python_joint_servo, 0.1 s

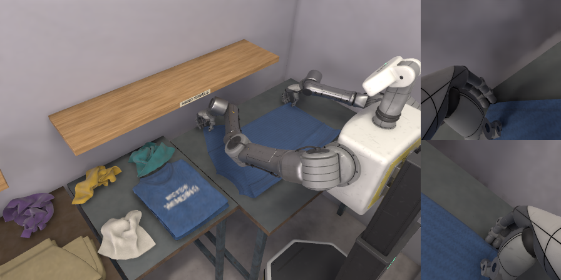R joints 28 51 -29 86 43 -58 26, 700 -456 16, -4 0 -100, 100 1 -4, 30, tips 16 33 132, 24 79 135, 7 80 134, -12 80 131. L joints 60 9 -49 45 26 -58 47, 836 53 16, -4 0 -100, -100 0 4, 33, tips 15 -31 132, 24 -80 135, 6 -80 135, -11 -80 131. Torso joints 721. Base. Camera -201 887 1139, 57 -47 -67, -64 -77 0
right.servo_j([0.485, 0.899, -0.512, 1.496, 0.755, -1.004, 0.455])
right.gripper.move(0.030)
right.move_thumb(0.016, 0.033, 0.132)
right.move_index(0.024, 0.079, 0.135)
right.move_middle(0.007, 0.080, 0.134)
right.move_ring(-0.012, 0.080, 0.131)
left.servo_j([1.044, 0.160, -0.853, 0.787, 0.453, -1.016, 0.825])
left.gripper.move(0.033)
left.move_thumb(0.015, -0.031, 0.132)
left.move_index(0.024, -0.080, 0.135)
left.move_middle(0.006, -0.080, 0.135)
left.move_ring(-0.011, -0.080, 0.131)
torso.move(0.721)
base.move(0.000, 0.000, 0.000)

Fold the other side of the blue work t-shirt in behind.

right.servo_j([0.484, 0.902, -0.514, 1.497, 0.763, -1.014, 0.453])
right.gripper.move(0.000)
right.move_thumb(0.017, 0.050, 0.127)
right.move_index(0.024, 0.064, 0.132)
right.move_middle(0.006, 0.070, 0.133)
right.move_ring(-0.012, 0.074, 0.131)
left.servo_j([1.044, 0.160, -0.852, 0.790, 0.464, -1.035, 0.815])
left.gripper.move(0.010)
left.move_thumb(0.016, -0.045, 0.129)
left.move_index(0.023, -0.068, 0.133)
left.move_middle(0.006, -0.073, 0.134)
left.move_ring(-0.011, -0.075, 0.131)
